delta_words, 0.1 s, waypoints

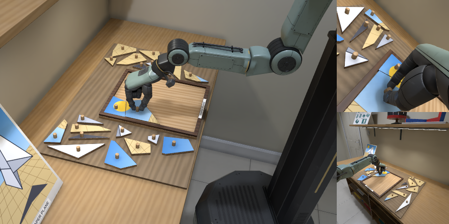R -42 843 1028, 0 100 0, -100 0 9, 0, tips 20 42 149, 22 68 151, 8 53 80, -14 50 72. Base. Camera 895, 5 64 77, 100 -8 0

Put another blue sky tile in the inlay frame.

R left 2 down 1 near 2 tipaway 0t502508498i501492497m500500500r500500501 B500500500
